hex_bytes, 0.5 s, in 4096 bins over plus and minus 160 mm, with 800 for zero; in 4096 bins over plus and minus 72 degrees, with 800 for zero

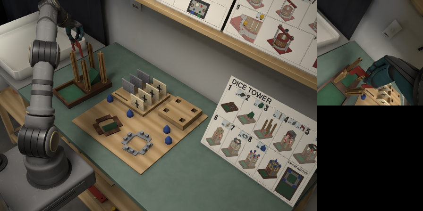R -358 844 1324, -8 100 -4, 71 8 70, 2, tips 13 31 104, 17 46 103, 4 45 101. Base. Camera 1119, 0 68 73, 100 0 0

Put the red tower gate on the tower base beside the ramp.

7FA80F89386F800812FFF800800800800800800800800800800800800
